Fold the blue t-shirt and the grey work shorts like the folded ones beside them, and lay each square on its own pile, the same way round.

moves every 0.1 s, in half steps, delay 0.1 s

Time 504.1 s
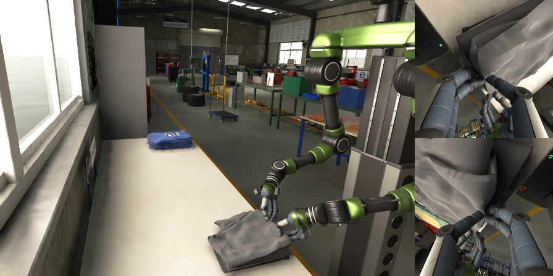C516 R573665517494585448569541559000t500491643i512508645m488508644e665596584 L582665488463585537409459503001t500509642i512489645m488494644e700597468

R501510502 L502512499
Rt500517491i500487494m500487494 L503506500t500483491i500515493m500511495
R501502502t500502499i500499499m500499499 Lt500498499i500502499m500498500
R503498503t500491503i500509502m500509502 L506498501t500509503i500493502m500489503
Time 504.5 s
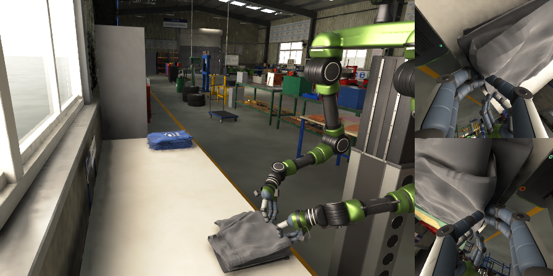C516 R573667517494585448569541559000t500491643i512508645m488508644e664596584 L582667488463585537409459503001t500510642i512489645m488494644e700597468

R503496503t500490503i500509502m500510502 L504496499t500510503i500492502m500488503
R504494502t500485502i500513501m500514502 L504494499t500514503i500489501m500486502
R504494502t500494501i500506501m500506501 L503494500t500506501i500494500m500494501
R504494502t500493500i500507500m500507500 L504494502t500506500i500494500m500494500
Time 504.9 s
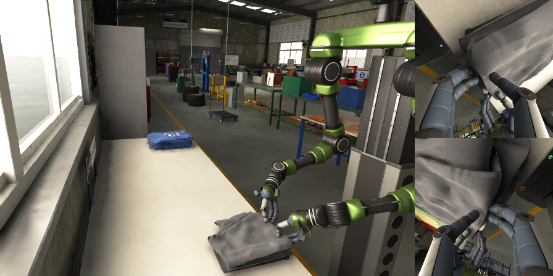C516 R573667517494585448569541559023t500479645i512519646m488519646e665596584 L583667488463585537409459503025t500522646i512480647m488480647e701597468

R504494502m500504500 L504494502
R504494502t500494500i500506500m500506500 L506496501t500505500i500495500m500494500
R504494502t500497500i500504500 L506496501m500496500
R504496502t500495500i500506500m500506500 L504496499t500505500i500495500m500494500
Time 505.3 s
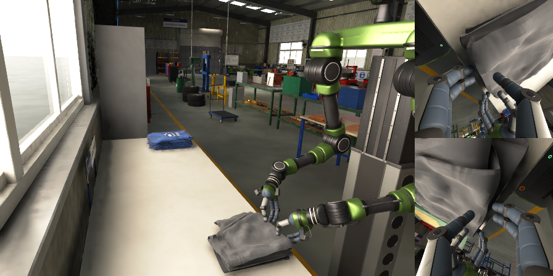C516 R574666517494585448569541559035t500473646i512525647m488525647e666595585 L584666488463585537409459503035t500526646i512475647m488475647e701596468

R503494503i500504500m500504500 L503492500m500496500
R502486506t500489500i500511500m500511500 L503484497t500511500i500489500m500489500
R499476508 L505474493
R498464510499500498500 L504462489
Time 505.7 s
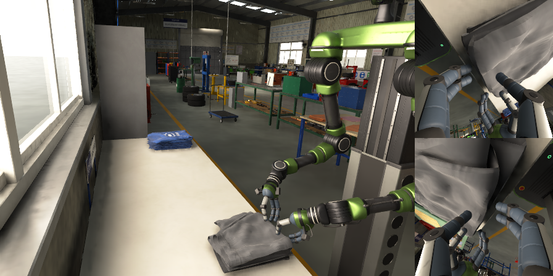C516 R574665518494585448569541559051t500466646i512533647m488533647e667595584 L584664488463585537409459503050t500534646i512467647m488467647e702596468

R496456511 L504456486
R496450511 L504448483501502502500
R495444512 L505444481
R493440511 L505438478
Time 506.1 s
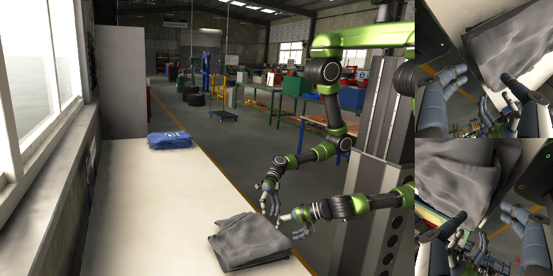C516 R574659520494585448569541559059t500461646i512537647m488538647e668594583 L585659486463585537409459503059t500539646i512462647m488463647e704595470

R490436510499500498500 L504436476
R488436510 L501434473503500500500
R486434509497498500500 L500434472
R482434507 L496434470
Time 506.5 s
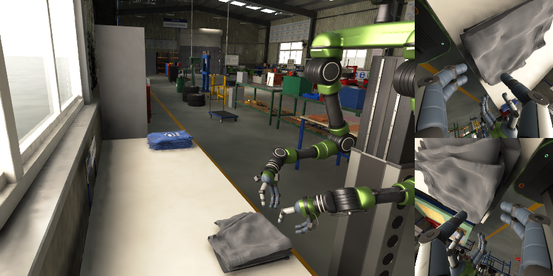C516 R572648521495585447570541559060t500461646i512538647m488538647e670594581 L585647482463585538409458503059t500539646i512462647m488462647e706594475

R481434505 L495436468
R480438504 L492438468
R478440502499500498500 L489442468
R479444499 L490446469501500502500
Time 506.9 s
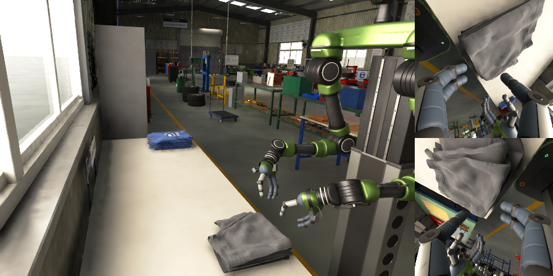C516 R569638522495584446569542559060t500461646i512538647m488538647e668595579 L584637477463584539409458503059t500539646i512462647m488462647e703595478

R479448499497500500500 L489450470
R479454499 L488456473
R483462498 L491462476
R489472499 L494474484502502499500
